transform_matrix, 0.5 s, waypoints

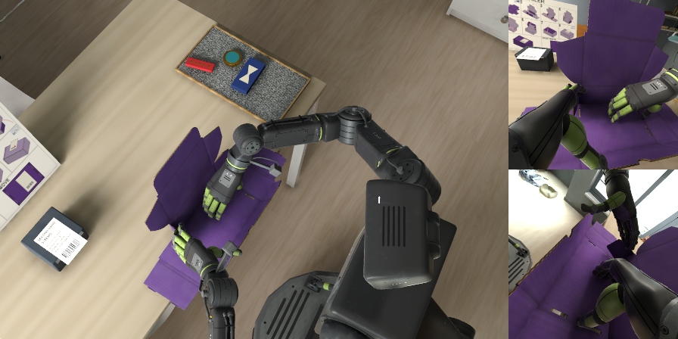R 448 -105 796, 2 1 -100, 12 99 1, 87, tips 15 -4 124, 21 98 125, 4 98 125, -12 99 122, -28 96 107. L 427 23 855, 2 -70 -72, -100 -6 3, 96, tips 15 36 106, 21 -130 107, 6 -130 108, -13 -133 103, -31 -125 83. Base. Camera 159 422 2306, 16 -39 -91, -89 -46 4
right matrix: -0.992 0.121 0.018 0.448 0.122 0.993 0.013 -0.105 -0.017 0.015 -1.000 0.796; gripper: 0.087; thumb: 0.015 -0.004 0.124; index: 0.021 0.098 0.125; middle: 0.004 0.098 0.125; ring: -0.012 0.099 0.122; little: -0.028 0.096 0.107
left matrix: 0.064 -0.998 0.015 0.427 -0.714 -0.056 -0.698 0.023 0.697 0.033 -0.716 0.855; gripper: 0.096; thumb: 0.015 0.036 0.106; index: 0.021 -0.130 0.107; middle: 0.006 -0.130 0.108; ring: -0.013 -0.133 0.103; little: -0.031 -0.125 0.083
base: 0.000 0.000 0.000

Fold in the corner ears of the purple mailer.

right matrix: -0.993 0.115 0.012 0.447 0.115 0.993 0.015 -0.107 -0.010 0.016 -1.000 0.788; gripper: 0.084; thumb: 0.011 -0.001 0.125; middle: 0.004 0.100 0.125; little: -0.028 0.098 0.106
left matrix: -0.003 -0.996 0.086 0.411 -0.711 -0.058 -0.701 0.014 0.704 -0.063 -0.708 0.841; thumb: 0.015 0.037 0.106; index: 0.021 -0.129 0.107; middle: 0.001 -0.130 0.108; ring: -0.012 -0.128 0.107
